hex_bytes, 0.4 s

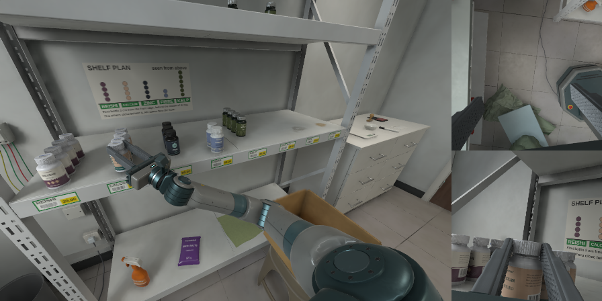R -352 244 485, -84 -33 43, 46 0 89, 42. L -710 2 -102, 0 100 0, 76 0 64, 128. Base. Head -40 28. Camera 1107, 0 46 89, 100 0 0

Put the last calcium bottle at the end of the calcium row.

7D07F97EA800800800BFE800800800800800800000800800800800800
